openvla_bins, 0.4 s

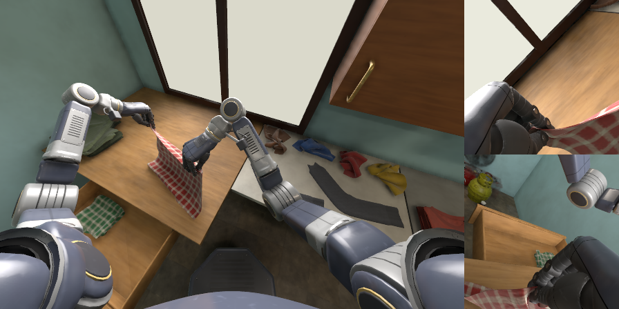R -125 56 530, -22 70 68, -81 25 -53, 0, tips 15 43 125, 23 52 126, 4 52 128, -13 47 121, -28 49 110. L -354 -124 672, 6 55 84, -63 67 -39, 0, tips 13 -51 121, 23 -52 126, 2 -49 126, -12 -47 122, -28 -49 110. Base. Head 0 52. Camera 1407, 0 -61 -79

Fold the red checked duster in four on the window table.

151 124 160 128 128 128 0 128 128 128 128 128 128 128 128 128 128 128 128 128 128 128 151 124 160 125 126 130 0 128 128 128 128 128 128 128 128 128 128 128 128 128 128 128 128 128 128 128 128
